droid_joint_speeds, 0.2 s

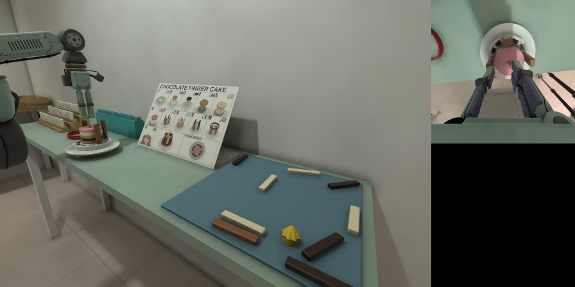R joints -87 108 72 101 68 103 2, 616 252 159, 1 0 -100, -37 -93 0, 34. Torso joints 618. Base. Camera 82 -474 295, 89 33 -32, 35 -94 2

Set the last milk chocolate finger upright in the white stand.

[-0.02, -0.11, -0.32, 0.66, -0.19, -0.03, 0.36, 0.38, 0.000, 0.000, 0.000, 0.00]
